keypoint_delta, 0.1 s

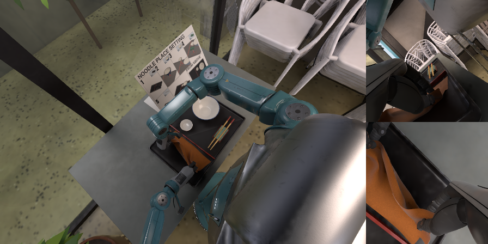R -107 832 270, 37 81 45, -52 59 -62, 0, tips 13 38 125, 17 51 126, 3 49 125. L -4 845 118, 32 87 38, -55 50 -67, 0, tips 14 -45 122, 21 -58 125, 4 -56 124. Base. Camera 1681, -6 91 40, 100 6 0

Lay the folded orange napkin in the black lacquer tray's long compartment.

R500500500502497503498502497t504509496i503495498m501503499 L500500500t504488495i499511496m500503498 B500500500
